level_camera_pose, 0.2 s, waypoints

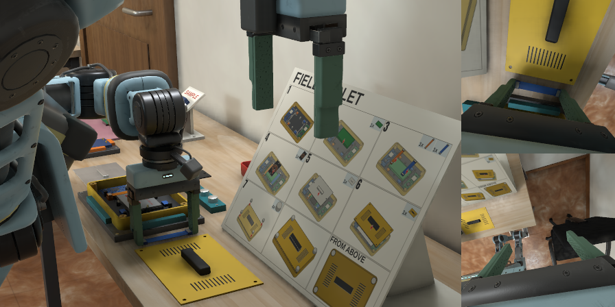R 52 182 696, 0 100 -1, 42 -1 -91, 110. L -126 511 1175, 0 100 0, -91 0 -43, 87. Base. Camera 1283, -1 31 95, 100 3 0
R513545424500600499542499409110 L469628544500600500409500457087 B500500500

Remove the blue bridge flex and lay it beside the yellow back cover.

L469628544500600500410500457102
